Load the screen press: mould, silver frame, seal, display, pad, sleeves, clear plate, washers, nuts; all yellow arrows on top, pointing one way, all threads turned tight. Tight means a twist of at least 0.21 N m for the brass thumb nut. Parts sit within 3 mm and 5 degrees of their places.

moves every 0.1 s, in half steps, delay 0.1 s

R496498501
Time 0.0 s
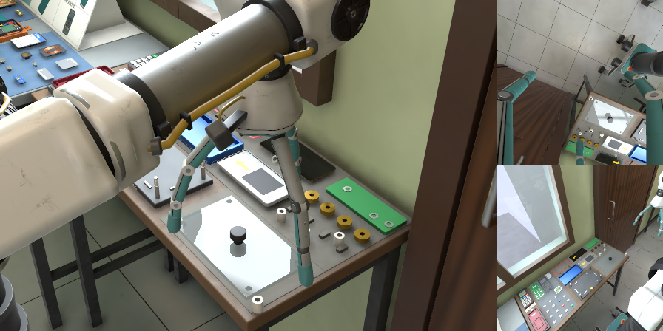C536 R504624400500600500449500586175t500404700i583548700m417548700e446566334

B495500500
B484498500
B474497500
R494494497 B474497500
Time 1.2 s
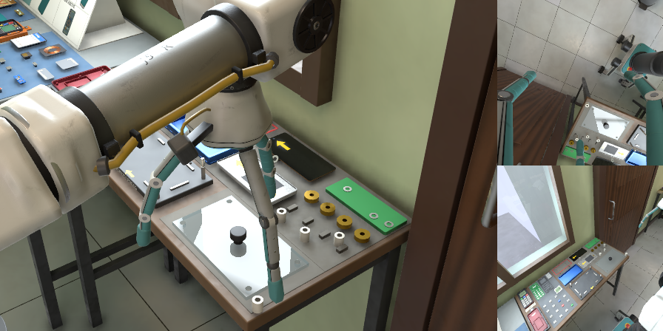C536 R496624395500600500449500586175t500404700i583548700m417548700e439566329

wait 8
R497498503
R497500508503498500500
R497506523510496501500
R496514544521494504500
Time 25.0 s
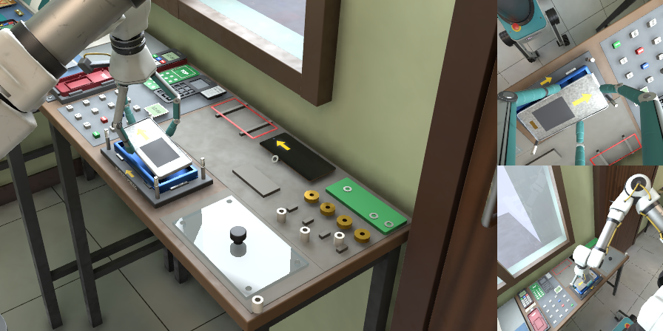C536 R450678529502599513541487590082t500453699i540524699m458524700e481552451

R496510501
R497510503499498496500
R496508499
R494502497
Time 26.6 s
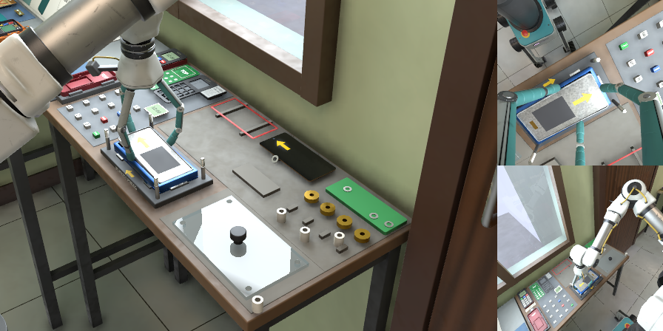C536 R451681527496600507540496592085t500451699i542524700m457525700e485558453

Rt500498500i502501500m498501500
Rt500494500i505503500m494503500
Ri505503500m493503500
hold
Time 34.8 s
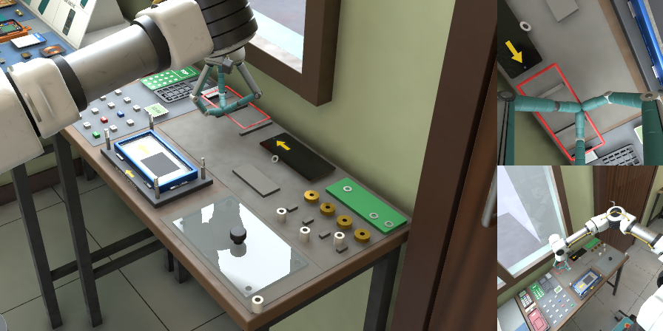C536 R486685552498600498408499539001t500495668i508505668m494503668e489585465

R406458407493500510500e522452441
R404460404493500510500e520454441
R404462404492500511500e518460442
R404466404492500511500e514464446
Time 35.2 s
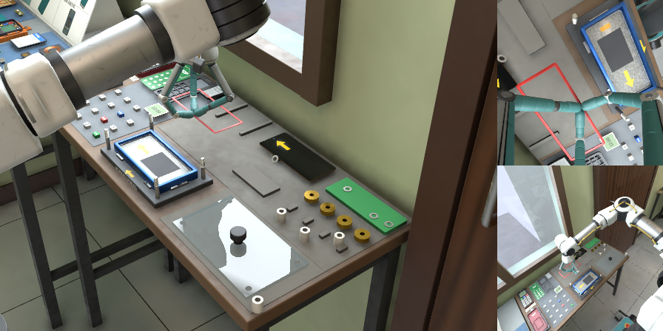C536 R471678537493600495408495540001t500495668i508505668m494503668e493577454

R404476404492500511500e513472453
R404498407492500511500e511482460
R411524414493500510500
R426544430493500507500
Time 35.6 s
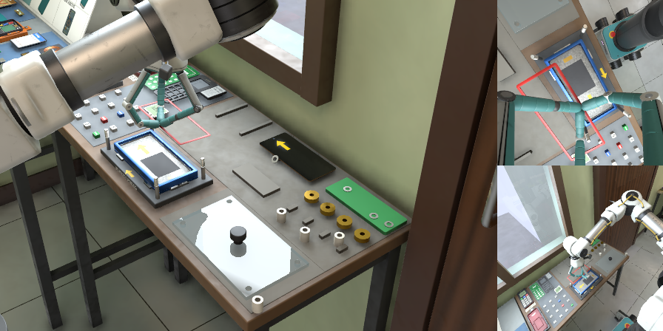C536 R455677522487599492409492540001t500495668i508505668m494503668e494572447

R445556448494500506500
R466550469
R482536484
R491520494
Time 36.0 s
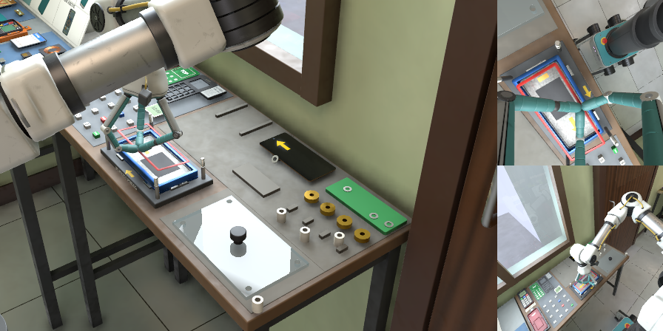C536 R449685515485598489409490540001t500495668i508505668m494503668e496576447

hold
hold
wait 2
R499504501
R499510501499502501500
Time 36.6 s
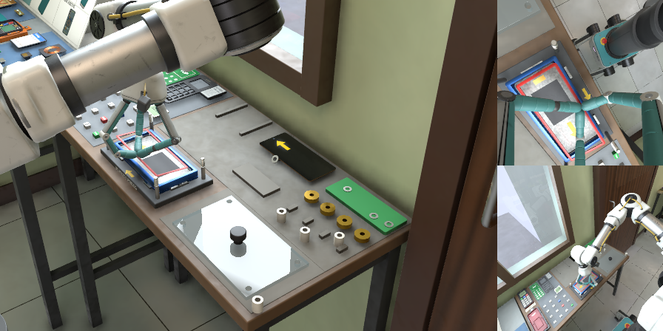C536 R448686514485598489409490540001t500495668i508505668m494503668e496577447

R499514501
R499516501
R497512500
R497508500
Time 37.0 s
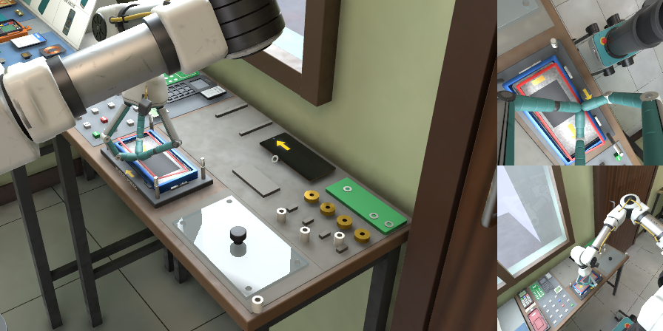C536 R448689514484598489409490541001t500495668i508505668m494503668e496579448

R499504499
R500502497
R503500497
R504498496
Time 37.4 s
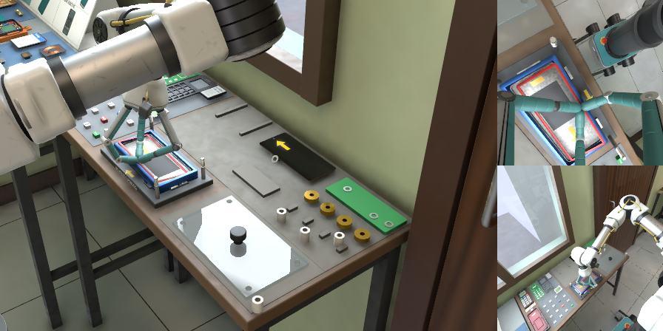C536 R449690514484598489409490541001t500495668i508505668m494503668e496579447

R503500497499500499500
R499500499497500497500e496494507
R497502500
R497502503497498497500
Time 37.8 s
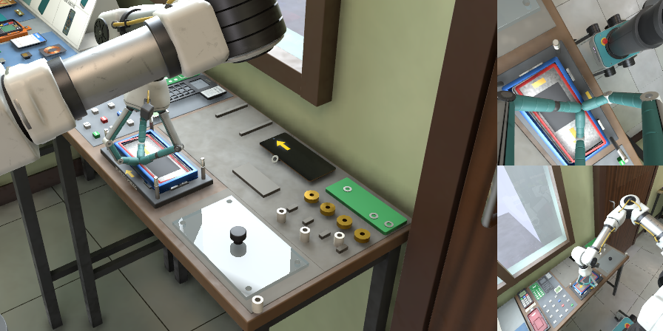C536 R449690513485598488409491541001t500495668i508505668m494504668e496579448

R500500503497498497500
R501500504
R503498506499500499500
R501498507
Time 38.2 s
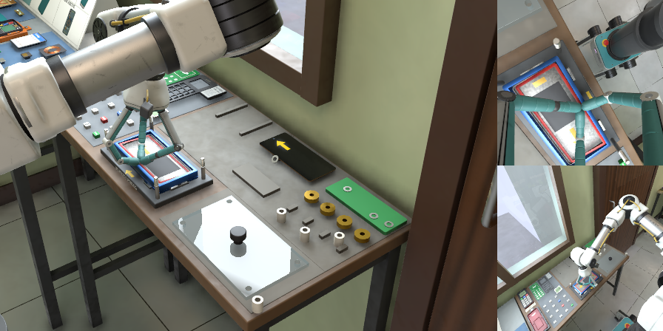C536 R450690514486598486409492540001t500495668i508505668m494503668e495579449

R500498506t500498499i499500499m500500499
Rt500493500i503502500m495503500
Rt500489500i506503500m492505500
Ri506503500
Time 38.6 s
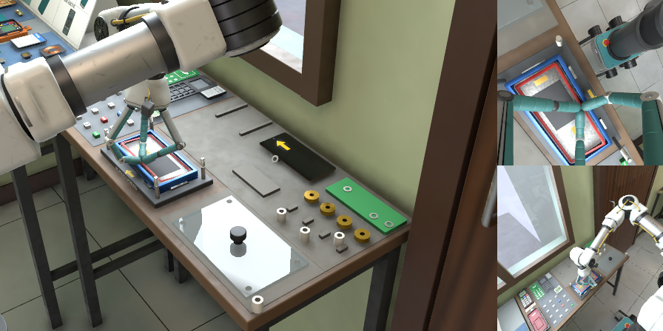C536 R450690515486598486409492541007t500490667i509506668m491505668e495579450

hold
hold
hold
R497498500501500499500
R489496494510500490500
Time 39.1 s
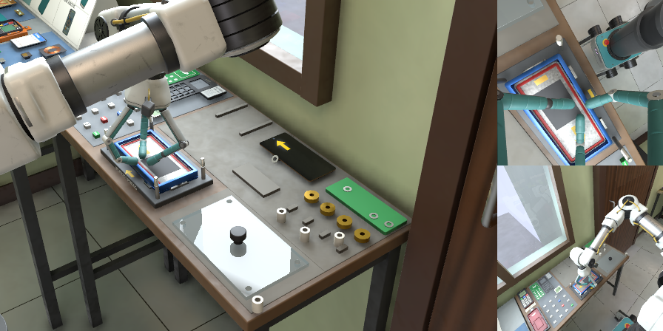C536 R450690515486598486409492540020t500484667i514508668m486508668e495579450

R482494490517500483500
R480496489517500486500
R484502493
R492506497
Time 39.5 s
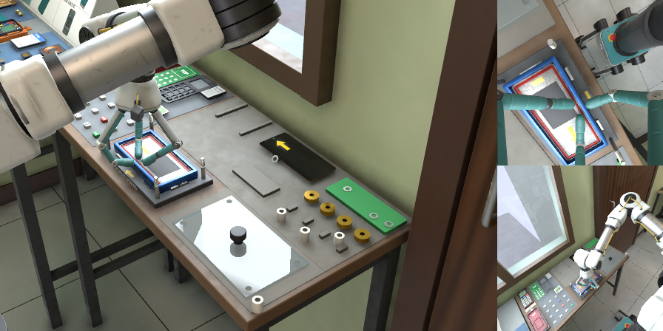C536 R448690514493600494408496540020t500484667i514508668m486508668e495575448

R497506500
R497506500501500499500
R497504500
R497504500
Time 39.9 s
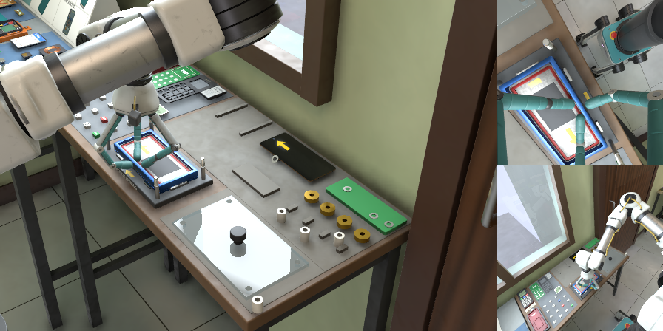C536 R448691514493600495408496540020t500484667i514508668m486508668e495576448

hold
hold
R497490500
R500478500e496482493
R511448497
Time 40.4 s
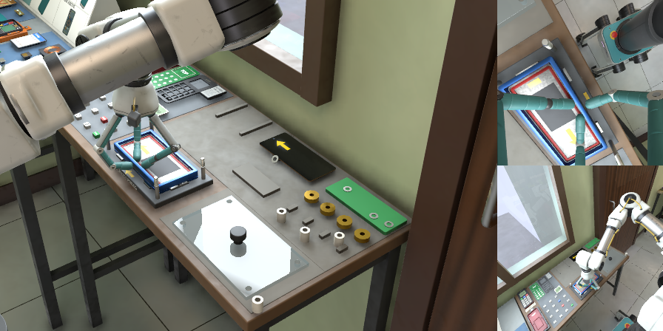C536 R448691514494600495408496540020t500484667i514508668m486508668e495575448

R524424496t500497500i502502500m497501500
R545420491t500491500i507504500m493504500
R564432487t500487500i512507500m488507500
R578456484500500497500t500484515i514508515m486508515
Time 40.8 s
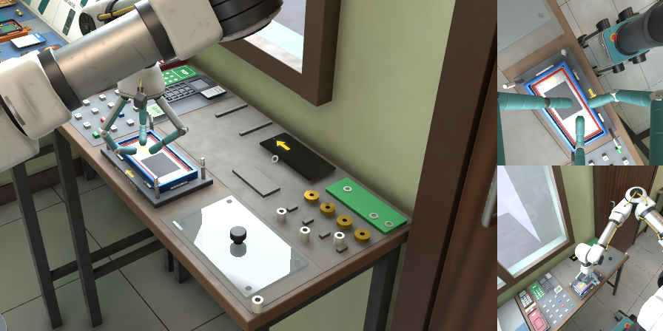C536 R454679512494600496408496540036t500475667i521512668m479512668e495569440

R583474484t500483529i515509529m485509529
R585486483t500484528i514508528m486508528e514500446
R586492481t500487515i512507515m488507515
R588494483501500499500t500485505i513507505m487507505
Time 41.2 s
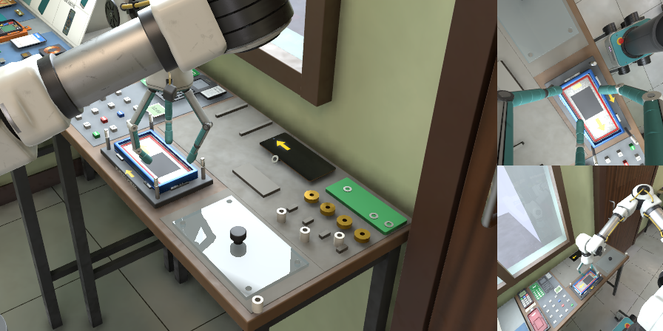C536 R468676510494600496408497540081t500453699i541524698m459524699e498569432

R588496483t500483501i515508501m485508501
R589496481t500486500i512507500m488507500
R588496483501500496500e510512462
R588494483e507508465
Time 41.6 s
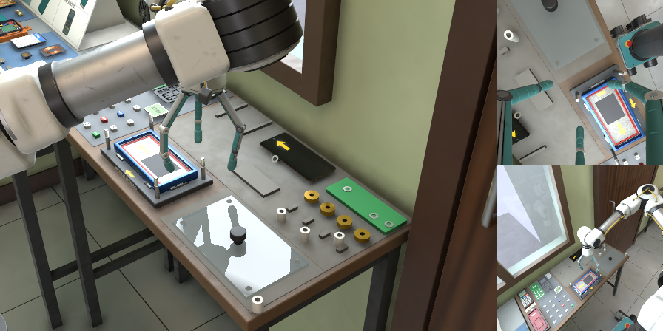C536 R483676507495600497408496540116t500436700i556532699m444532699e500571424

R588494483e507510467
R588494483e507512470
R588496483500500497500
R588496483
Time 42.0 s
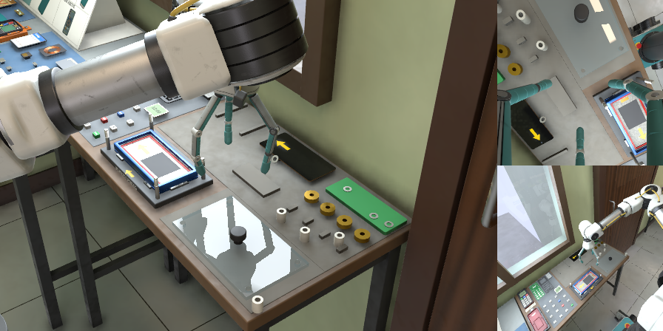C536 R498675504496600497408497540117t500435699i556532699m444532699e501573419

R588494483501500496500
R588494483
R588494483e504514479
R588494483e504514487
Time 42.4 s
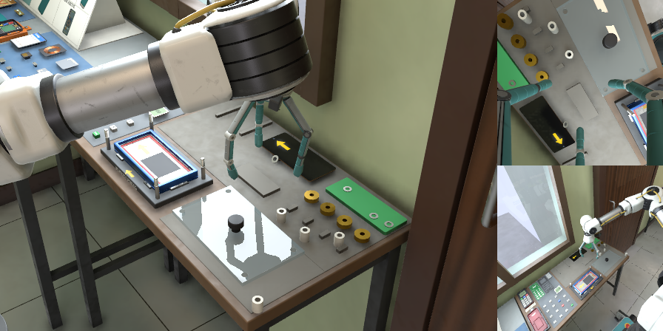C536 R512675501497600498408498540117t500435699i556532699m444532699e502575416

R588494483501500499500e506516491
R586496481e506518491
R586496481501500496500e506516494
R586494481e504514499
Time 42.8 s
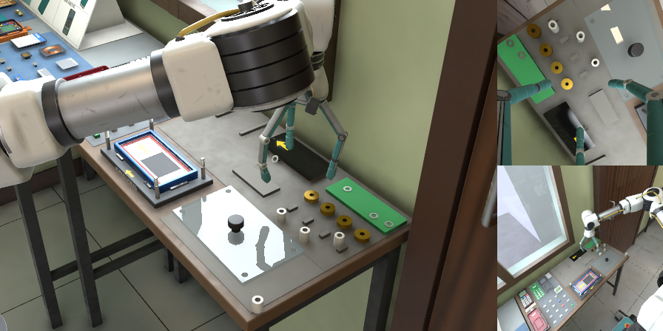C536 R527674498497600499408498540117t500435699i556532699m444532699e503577414

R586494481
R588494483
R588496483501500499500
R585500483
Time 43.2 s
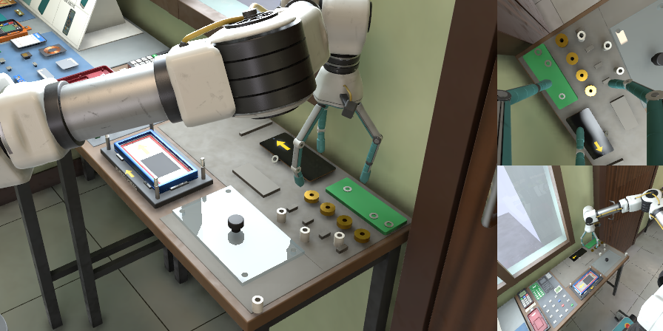C536 R541674495498600499408499540117t500435699i556532699m444532699e503580415

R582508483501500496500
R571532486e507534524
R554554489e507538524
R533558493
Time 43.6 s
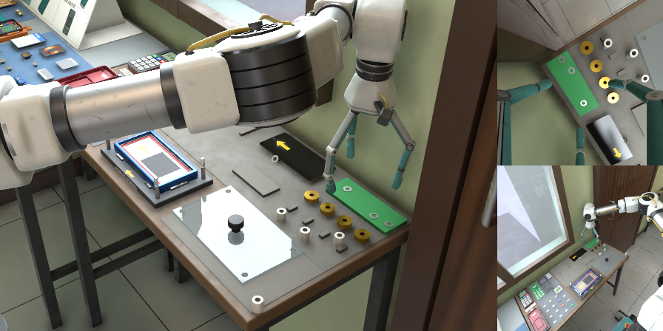C536 R554678493499600499408499540117t500435699i556532699m444532699e504585418

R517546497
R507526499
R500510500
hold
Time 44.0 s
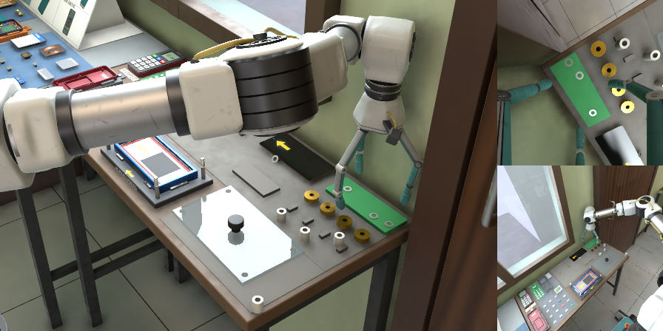C536 R556684493500600500408500540117t500435699i556532699m444532699e505588419

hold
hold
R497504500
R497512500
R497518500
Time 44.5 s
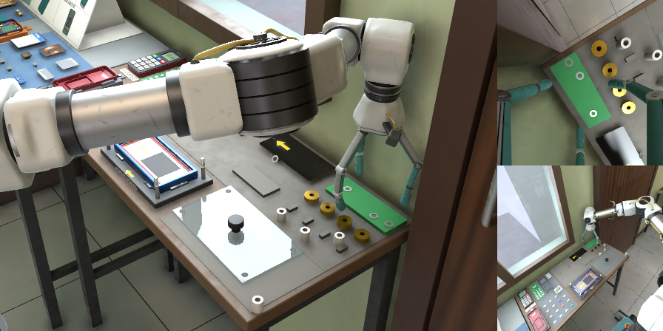C536 R556685493500600500408500540117t500435699i556532699m444532699e505588419

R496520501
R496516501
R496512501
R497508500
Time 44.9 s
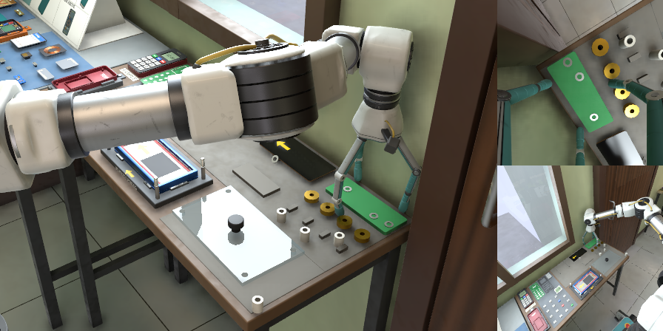C536 R556689493500600500408500540117t500435699i556532699m444532699e505590420

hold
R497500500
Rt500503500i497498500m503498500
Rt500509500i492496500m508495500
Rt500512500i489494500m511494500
